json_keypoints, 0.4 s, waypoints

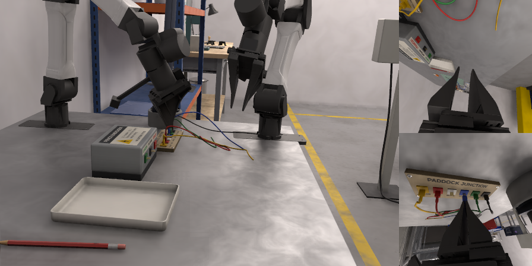R 149 26 905, -20 45 -87, -92 -40 1, 3. L 263 196 990, 53 -23 -82, 20 97 -14, 24. Camera 1118 141 1168, -96 -3 -28, -5 100 4
{"right": {"points": [172.7, -28.0, 1009.9, 159.6, 30.4, 905.2, 138.2, 21.2, 905.3]}, "left": {"points": [199.7, 222.9, 1087.6, 267.8, 216.8, 986.6, 259.0, 174.5, 992.6]}}

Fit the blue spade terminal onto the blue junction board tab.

{"right": {"points": [172.7, -27.8, 1006.6, 158.1, 29.8, 901.9, 139.8, 21.9, 902.0]}, "left": {"points": [199.8, 222.9, 1087.7, 267.8, 216.8, 986.6, 259.0, 174.5, 992.6]}}
